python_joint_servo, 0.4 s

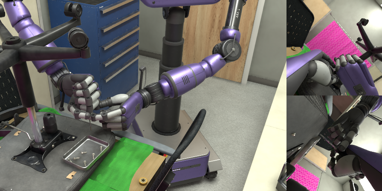R joints -3 84 -55 112 -99 -64 69, 613 -641 920, 92 -36 14, 36 93 7, 0, tips 61 113 179, 36 73 111, 9 70 112, -17 66 102, -39 65 96. L joints 37 -16 -88 58 92 19 33, 511 -574 846, -17 -98 -3, -98 17 0, 11, tips 26 -71 218, 33 -141 219, 4 -76 130, -18 -70 116, -37 -69 104. Torso joints 506. Camera 1647 -705 1605, -81 26 -52, 29 96 2
right.servo_j([-0.049, 1.467, -0.959, 1.954, -1.726, -1.113, 1.196])
right.gripper.move(0.000)
right.move_thumb(0.061, 0.113, 0.179)
right.move_index(0.036, 0.073, 0.111)
right.move_middle(0.009, 0.070, 0.112)
right.move_ring(-0.017, 0.066, 0.102)
right.move_little(-0.039, 0.065, 0.096)
left.servo_j([0.642, -0.282, -1.533, 1.010, 1.610, 0.338, 0.576])
left.gripper.move(0.011)
left.move_thumb(0.026, -0.071, 0.218)
left.move_index(0.033, -0.141, 0.219)
left.move_middle(0.004, -0.076, 0.130)
left.move_ring(-0.018, -0.070, 0.116)
left.move_little(-0.037, -0.069, 0.104)
torso.move(0.506)

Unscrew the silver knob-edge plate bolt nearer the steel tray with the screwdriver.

right.servo_j([-0.049, 1.469, -0.959, 1.956, -1.724, -1.111, 1.196])
right.move_thumb(0.061, 0.115, 0.178)
right.move_little(-0.038, 0.066, 0.095)
left.gripper.move(0.002)
left.move_thumb(0.027, -0.081, 0.214)
left.move_index(0.034, -0.129, 0.218)
left.move_middle(0.004, -0.076, 0.126)
left.move_ring(-0.018, -0.070, 0.112)
left.move_little(-0.037, -0.069, 0.101)
